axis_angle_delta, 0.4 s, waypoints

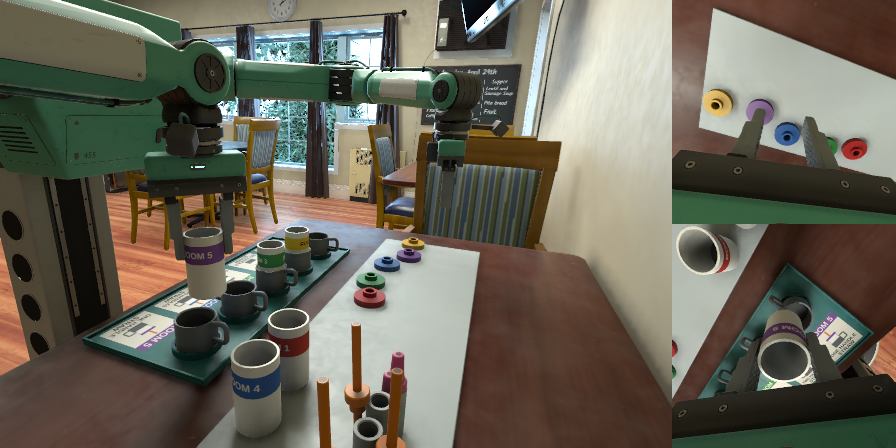R 461 -173 155, 0 1 -100, -70 -72 -1, 48. L 715 251 159, 0 0 -100, 15 -99 0, 42. Base. Camera 791 -539 326, -36 89 -28, 93 38 2

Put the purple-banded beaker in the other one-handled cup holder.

right position: -1.8 -1.0 -1.2; rotation: -0.42 0.90 -0.08 0.4; gripper: 4.2
left position: 0.0 0.0 0.0
base: 0.0 0.0 0.0
